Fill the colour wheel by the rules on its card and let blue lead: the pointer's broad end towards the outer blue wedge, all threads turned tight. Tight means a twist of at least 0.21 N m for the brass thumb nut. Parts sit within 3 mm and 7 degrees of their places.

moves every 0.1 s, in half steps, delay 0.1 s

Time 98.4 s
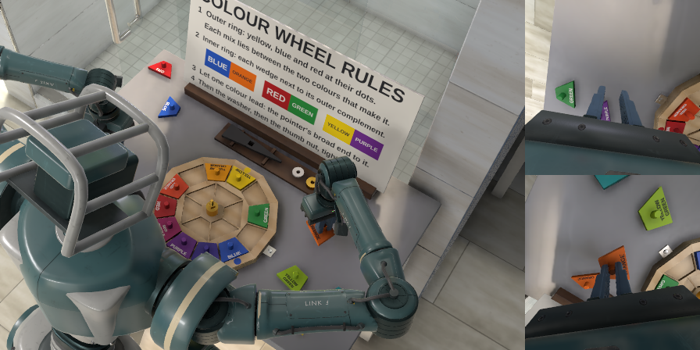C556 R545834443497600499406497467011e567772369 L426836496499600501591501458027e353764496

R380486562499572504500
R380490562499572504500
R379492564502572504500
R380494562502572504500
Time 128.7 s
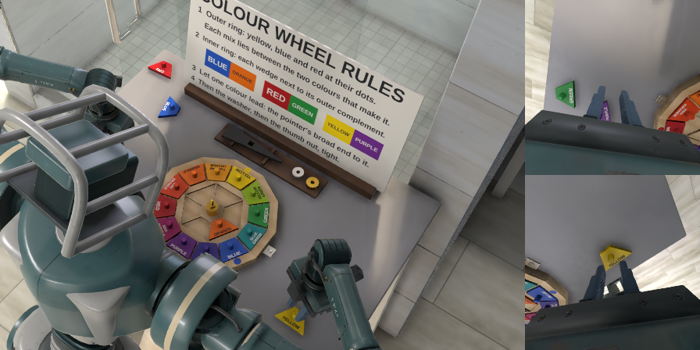C556 R532838394477597489544500410026e555777326 L426836496500600501591501458027e353764496

hold
R499522502
R498542503
R499538502
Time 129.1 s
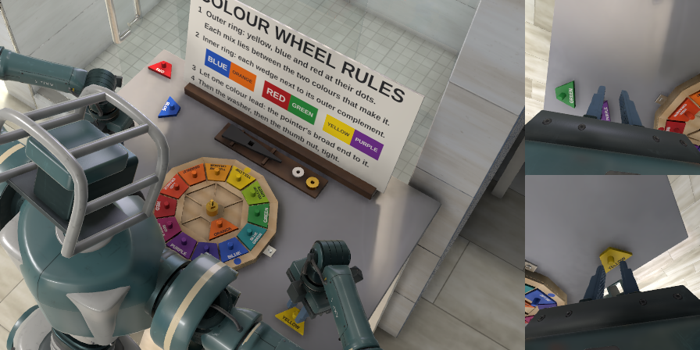C556 R532842394477597488544500410026e555777327 L426836496500600501591501458027e353764496

R502522501
R500510500
hold
hold
R500504500500500500481
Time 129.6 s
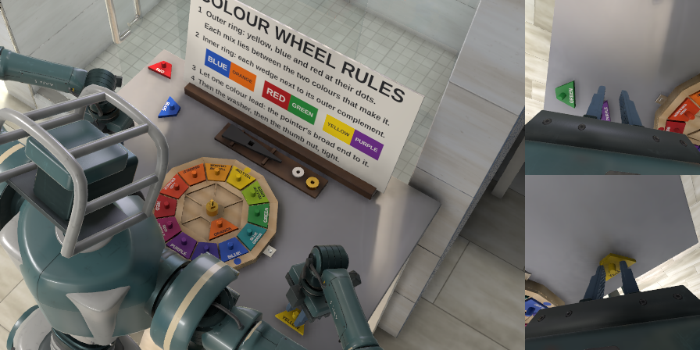C556 R532845394477597489544500410026e556777328 L426836496500600501591501458027e353764496

hold
hold
hold
hold
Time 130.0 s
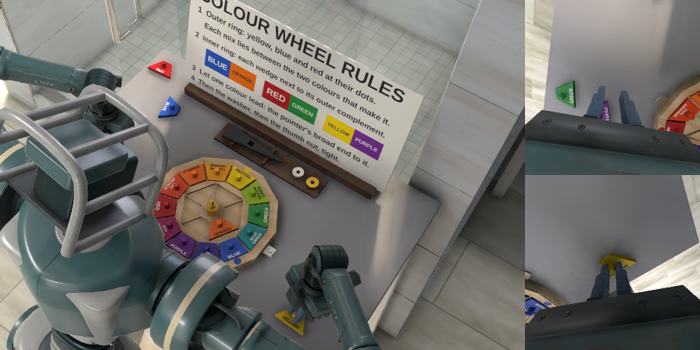C556 R531845394477597489544500410011e556777328 L426836496500600501591501458027e353764496

hold
R493486507
R481468518
R459456540499500502500
R441456557e536482584
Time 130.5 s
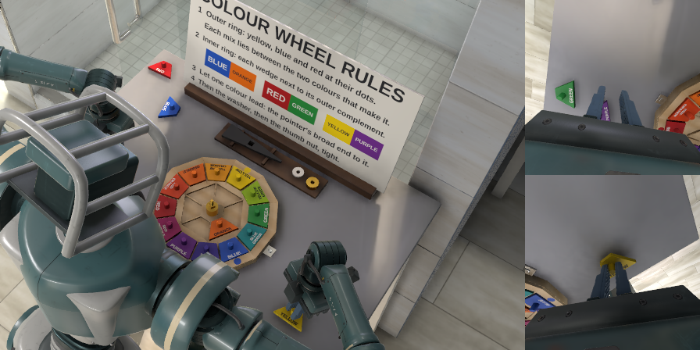C556 R530842396477597489544500410011e557777330 L426836496499600501591501458027e353764496

R429462568496498502500e541474613
R422466575
R418474578498498503500
R417478579498498503500
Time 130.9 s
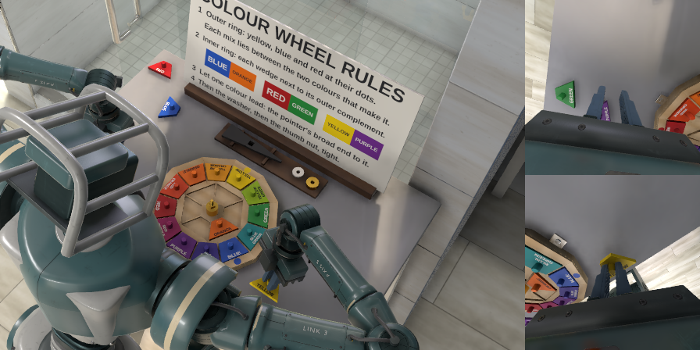C556 R515834410477596486544498410011e565772353 L426836496499600501591501458027e353764496

R417484579498498503500e495482643
R416490581498498503500e480484640
R416496581498498503500e471490632
R417502579e461500621
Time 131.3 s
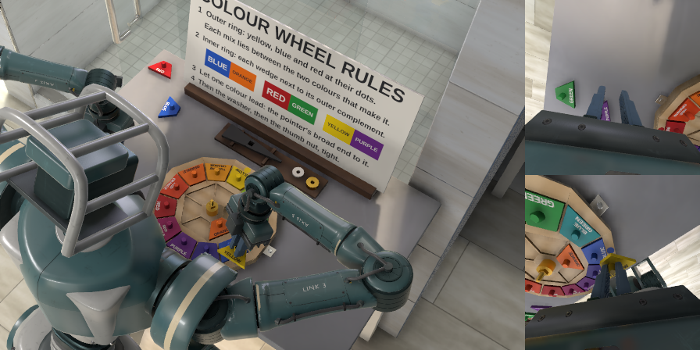C556 R498830427475595483546496411011e565768384 L426836496499600501591501458027e353764496

R423514574499500504500e455506605
R434526564498498503500
R455534547
R475538527
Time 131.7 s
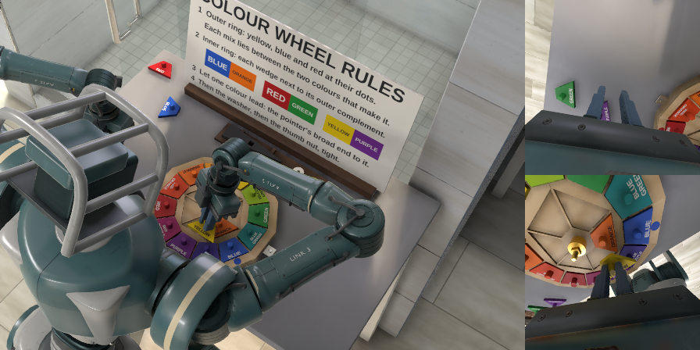C556 R481833442474594481547495412011e555769408 L426836496499600501591501458027e353764496

R491524511
hold
hold
hold
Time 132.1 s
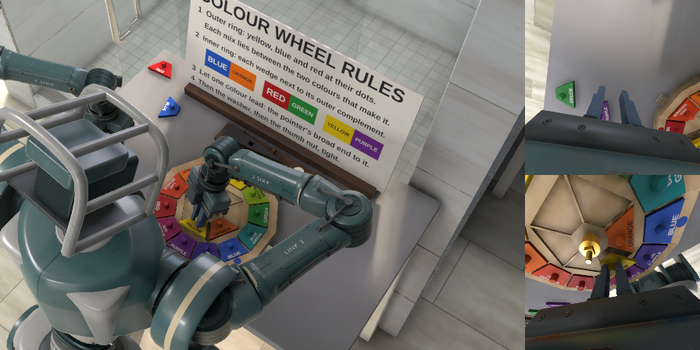C556 R478838446473594481547496412011e552772413 L426836496500600501591501458027e353764496

R502508501
R502514501
R502514501
R502508501
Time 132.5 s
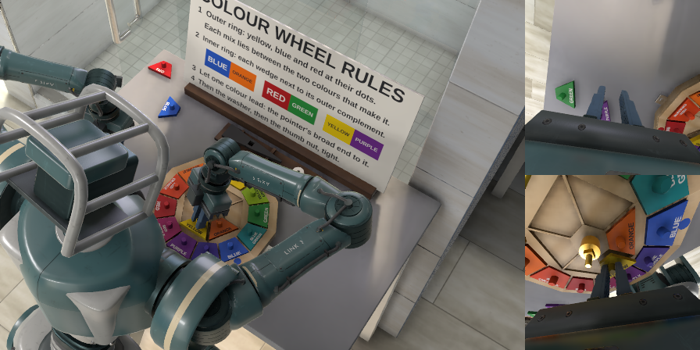C556 R478840446473594481547496412011e552773413 L426836496500600501591501458027e353764496

R504504505
R506502509
R504502508507502497500
R501504503511502495500
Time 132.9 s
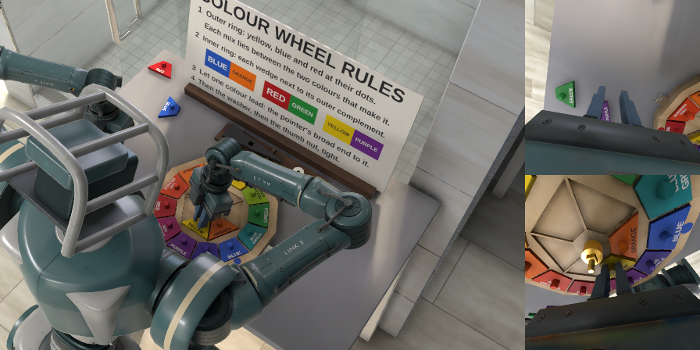C556 R479841447473595481547496412011e552774413 L426836496500600501591501458027e353764496

R498506499512500493500
R498506496508500496500
R498504496504500498500
R498504499501500498500
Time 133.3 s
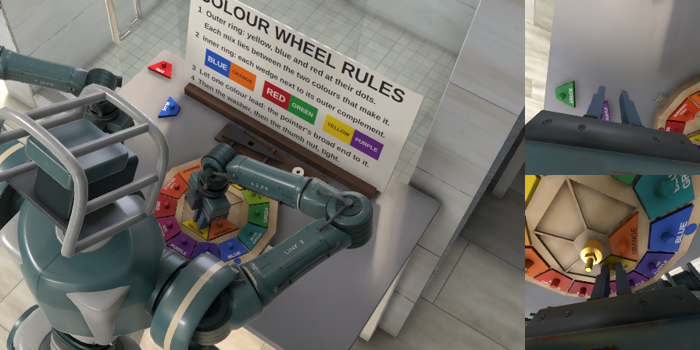C556 R479841447477597489547501412011e552773412 L426836496500600501591501458027e353764496

hold
hold
R500500500
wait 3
R500500500500500500515
hold
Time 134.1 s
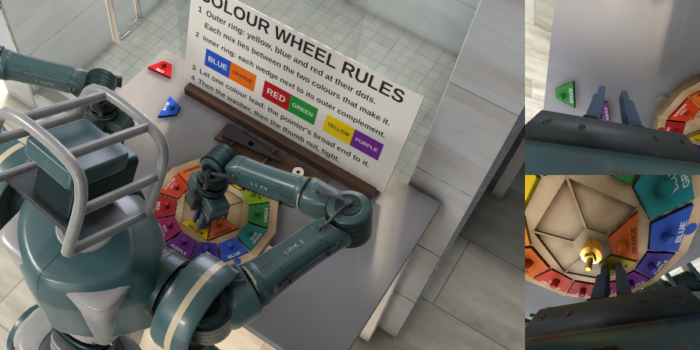C556 R479841447478597489547500412011e552773413 L426836496500600501591501458027e353764496

hold
hold
R500492500 L493498500
R500470500 L475496498500496500500
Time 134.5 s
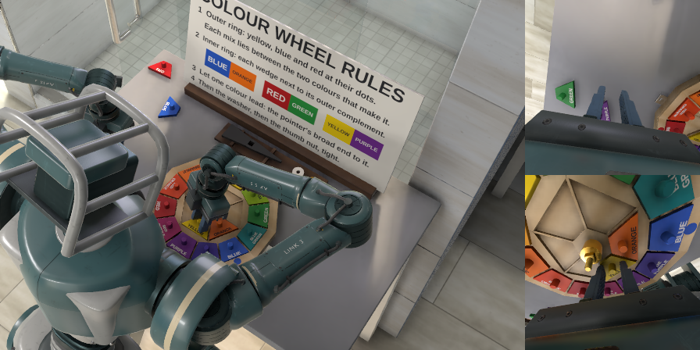C556 R479841447478597489547500411026e552772413 L426836496500600501591501458027e353764496

R508442503500504500500 L449494498500492500500
R528420509499512497500 L426496497500486500500
R557416518502524494511 L410500498500484500500
R590434530503538492500 L406506498500484500500
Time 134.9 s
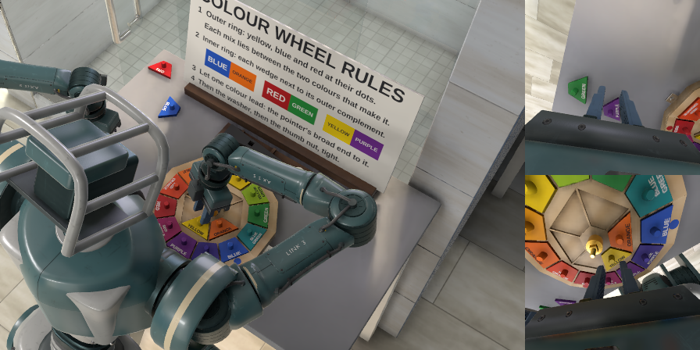C556 R481830448478597490543500410026e553767410 L416835496500600501593500464027e342769488

R615458540502548489500 L416512497500486500500
R626482545500552488500e522484448 L439520498499490502500
R631502545500552488500e517488456 L464522500501494503500
R631514545500552488500e513500470 L486514500
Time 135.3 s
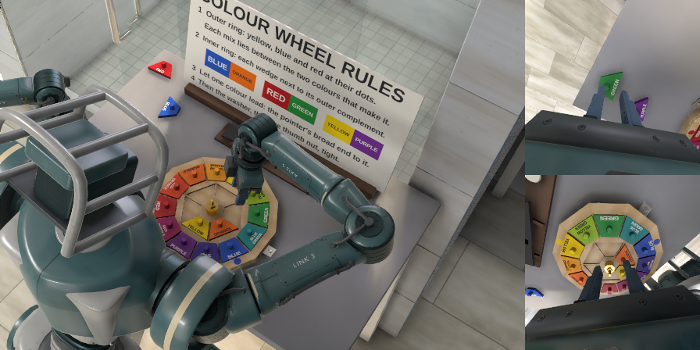C556 R504820455483598497512499401037e559761398 L399837495500600500596500473027e327781471

R629522544500552486500
R628532541497554486500 L500500500
R622538540496552488500
R615542537496548488500
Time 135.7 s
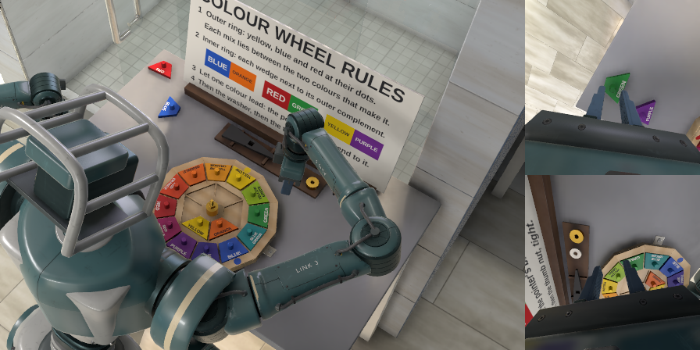C556 R531825464491600501473499404037e561762394 L397839495500600501597501474027e326782469

R595542531497538491500
R567540522497528493500
R541532515499516494500
R517518507
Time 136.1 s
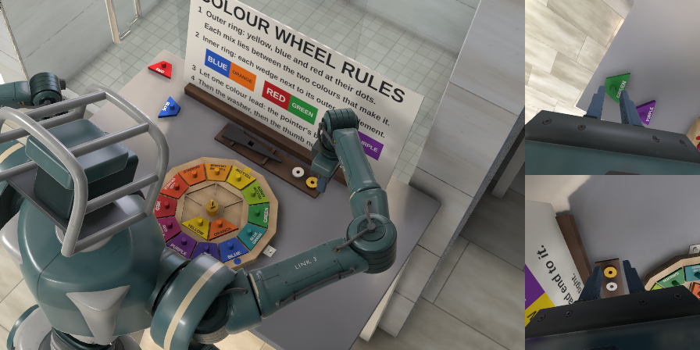C556 R552833471498600499446498416037e560767397 L397839495499600501597501474027e326782469

R505504503501502498500
R500500500
hold
L500508500
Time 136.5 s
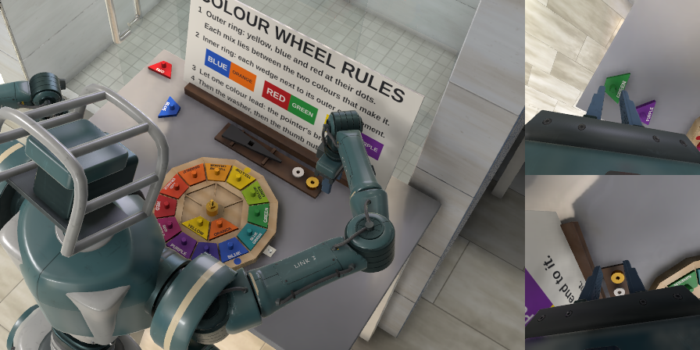C556 R554835471499600500443499418037e560768398 L397839495499600501597501474027e326782469

L499526497
L498538496
L498532499
L500518500
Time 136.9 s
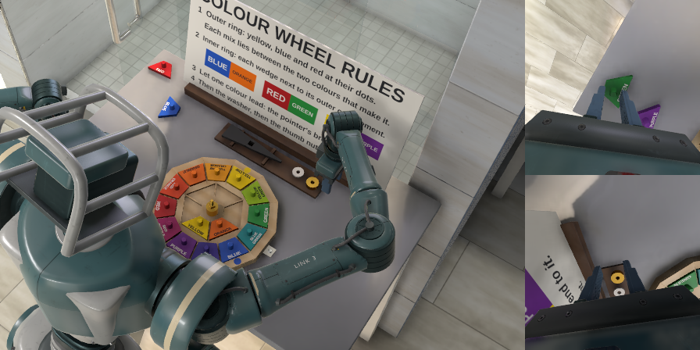C556 R554835471499600500443499418037e560768398 L397844495499600501597501474027e326781469

hold
hold
L500504500498500499481
hold
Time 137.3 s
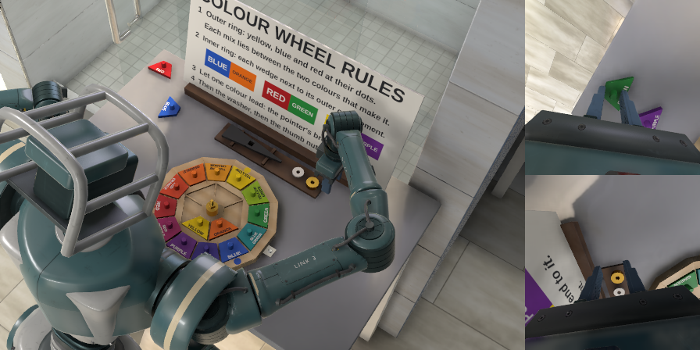C556 R554835471499600500443499418037e560768398 L397845495500600501597500474025e327781469

L498504499
R499500502
hold
hold
L507490497500492500500
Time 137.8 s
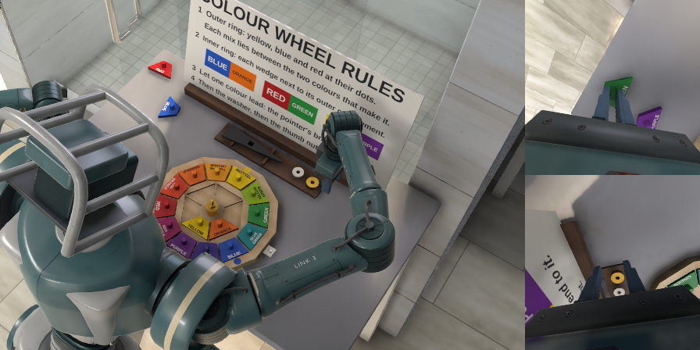C556 R554835472499600500443499418037e560768398 L397845495500600500597500474012e326781469

L514478493500482500500
L530474491500464500500
L544478488500448500500
L554482487499438497500
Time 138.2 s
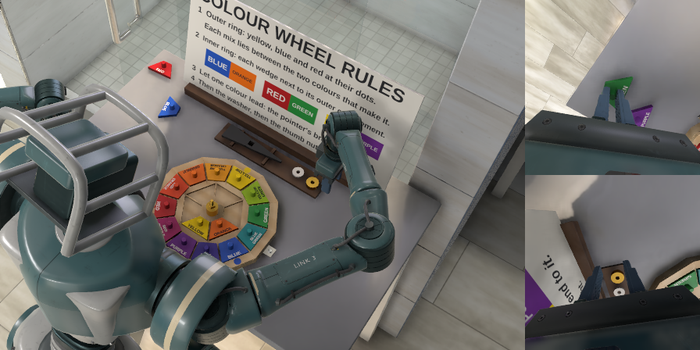C556 R554835472499600500443499418037e560768398 L400842493500600500599500489012e328780472

L559484491499434497500
L562484490499430497500
L564486487499430497500
L563488484499430497500
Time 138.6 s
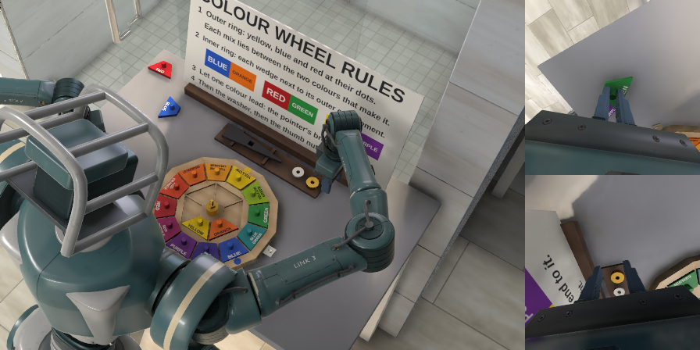C556 R554835472499600500443499418037e560768398 L412838491501600501593499536012e337773484

L561488480501432498500
L561488476501430498500
L559488472501430498500
L556490470501430498500e576472538
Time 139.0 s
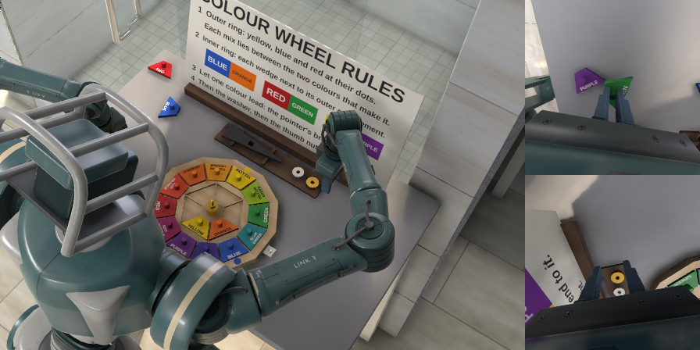C556 R554835472499600500443499418037e560768398 L426836487501600502564497577012e351767496

L554490466501430498500e576472533
L550490464501430498500e578476527
L545492460501430498500e577478522
L541494460503430499500
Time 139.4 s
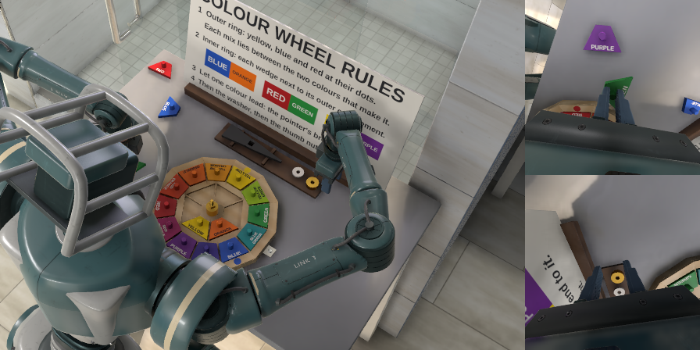C556 R554836472499600500443499418037e560768398 L437834479501600504518496598012e368761503

L540492461503432499500
L544494466502432501500
L550496471500430500500
L553496475502430501500e584486500
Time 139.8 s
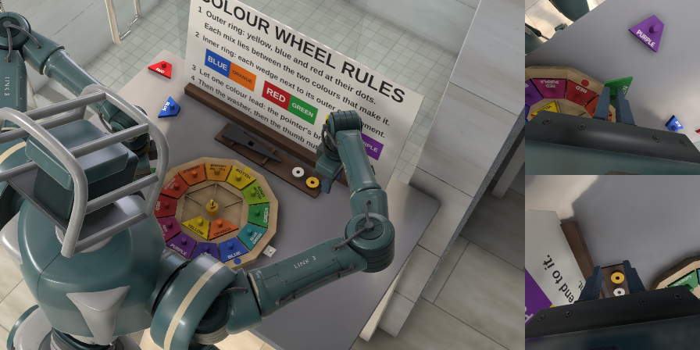C556 R554835472499600500443499418037e560768398 L446832471498600506468494595012e385758506

L553496475502430501500e580482495
L553498475502430501500
L553502475502432501500
L554504473502432501500
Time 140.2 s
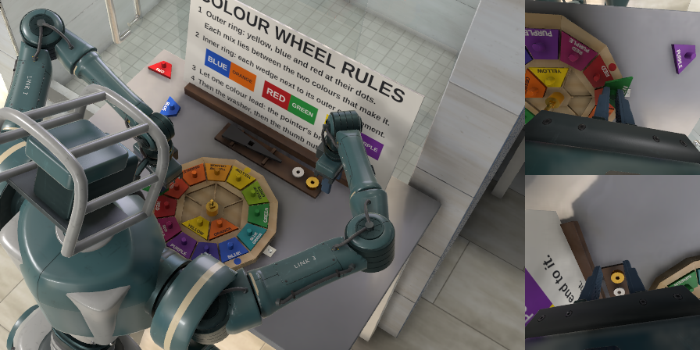C556 R554835472499600500443499418037e560768398 L457831466495600506426492567012e402755506

L554506473502432501500
L550512475502434501500
L543518478500442500500
L533526483500456500500
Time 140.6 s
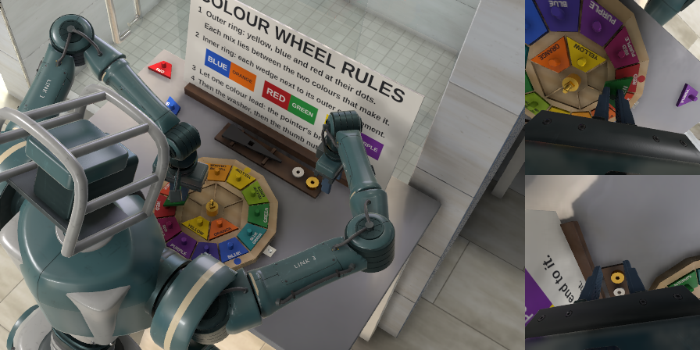C556 R554835472499600500443499418037e560768398 L469833460491600504403491523012e417755503

L522530488500470500500
L512520493500484500500
hold
hold
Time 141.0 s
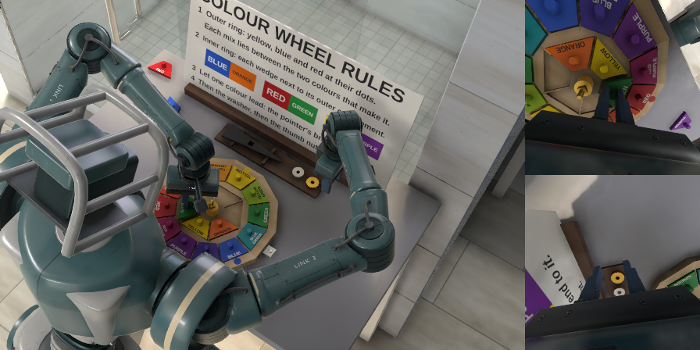C556 R554835472499600500443499418037e560768398 L474838457491600501400491499012e424759501

hold
L501508503
L501514506
L501514503
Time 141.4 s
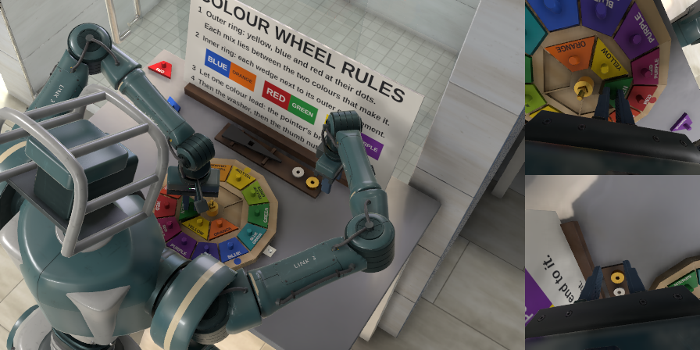C556 R554835472499600500443499418037e560768398 L474839457491600501400491499012e424759501

L502508501
L508504498
L511502498501500498500
L507504500500500493500
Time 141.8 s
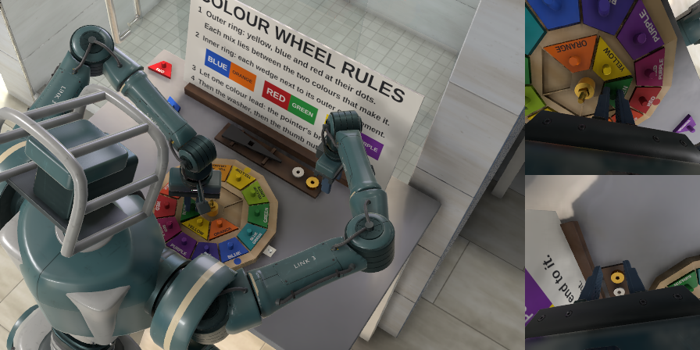C556 R554835472499600500443499418037e560768398 L475841458491600502400491499012e425760501

L503504499499500487500
L501506498499500487500
L498506499499500490500
L498506499
